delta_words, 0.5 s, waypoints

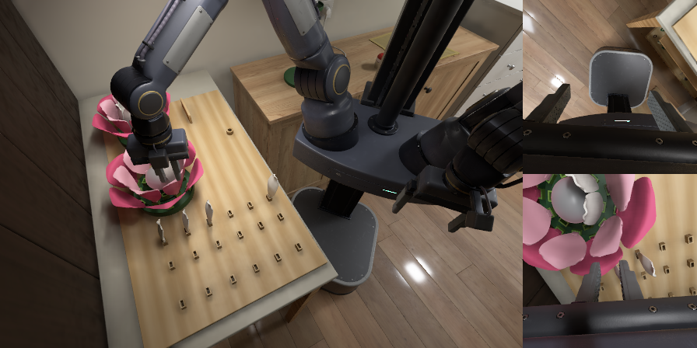R -205 497 360, -2 100 -4, 98 3 21, 23. L 345 481 250, 0 100 0, -92 0 38, 100. Base. Camera 684, 1 80 59, 100 -2 0

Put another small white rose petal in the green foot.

R right 33 down 31 near 59 ccw 14 tipleft 7 L right 0 tipaway 0 B500500500
